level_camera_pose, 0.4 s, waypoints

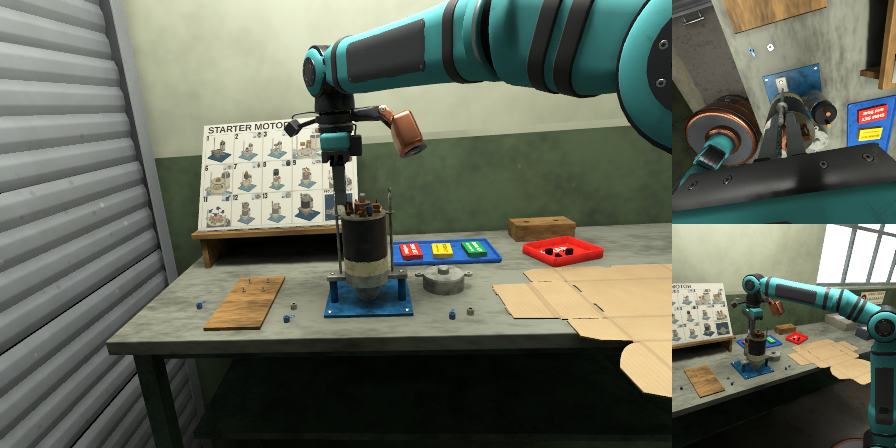R -3 163 738, 0 100 0, 8 0 100, 8. Camera 385, -2 28 96, 100 8 0
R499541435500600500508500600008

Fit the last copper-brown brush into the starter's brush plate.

R499540435500600500508500600000
